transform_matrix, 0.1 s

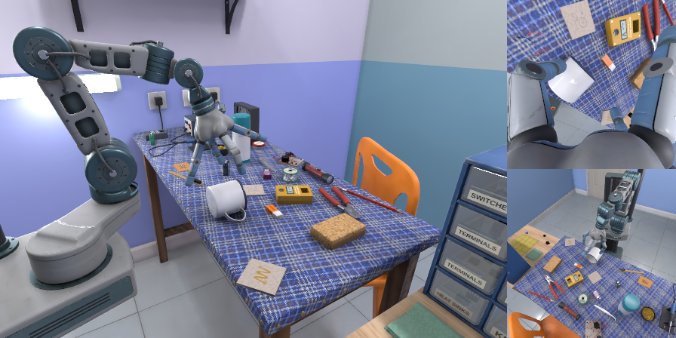R 470 -43 1029, 28 -24 -93, -25 -95 17, 116, tips 0 -68 157, 124 0 138, 0 67 158, -124 0 138. Camera -5 -636 1348, 63 66 -40, 73 -69 1
matrix: 0.927 -0.248 0.282 0.470 -0.183 -0.954 -0.238 -0.043 0.328 0.169 -0.929 1.029; gripper: 0.116; thumb: 0.000 -0.068 0.157; index: 0.124 0.000 0.138; middle: 0.000 0.067 0.158; ring: -0.124 0.000 0.138

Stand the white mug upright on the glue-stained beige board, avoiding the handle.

matrix: 0.925 -0.257 0.280 0.472 -0.199 -0.955 -0.218 -0.026 0.324 0.146 -0.935 1.028; gripper: 0.117; middle: 0.000 0.068 0.158
